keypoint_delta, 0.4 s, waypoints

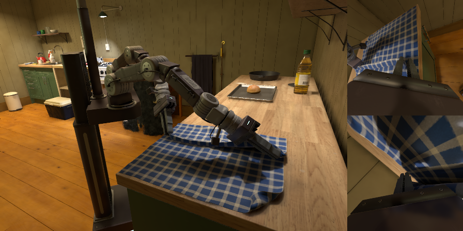R 298 355 562, 78 55 -31, -20 68 70, 3. L -39 357 768, 12 64 -76, -59 66 47, 15. Camera 1297, -2 35 94, 100 5 0

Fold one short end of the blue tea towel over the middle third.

R500500501502492490498508507 L500500500503496498498502502
